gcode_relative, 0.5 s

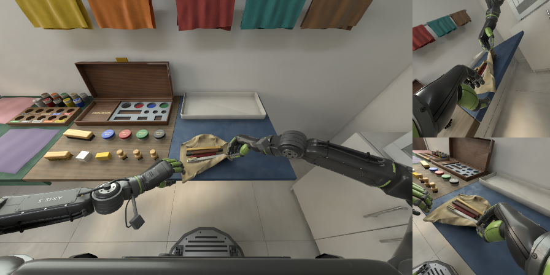R 410 -100 861, -14 49 -86, 92 37 7, 0, tips 16 46 121, 21 58 125, 4 54 124, -12 52 121, -28 55 109. L 336 112 825, 34 -37 -87, -57 65 -50, 36, tips 15 -21 125, 21 -72 126, 4 -72 125, -13 -73 121, -28 -75 110. Base. Head 0 49. Camera 99 0 1325, 66 0 -75, 0 -100 0

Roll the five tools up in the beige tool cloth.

T2 G91 G1 X-5.4 Y-3.0 Z-11.6 A-3.8 B-3.3 C0.4 S36.2
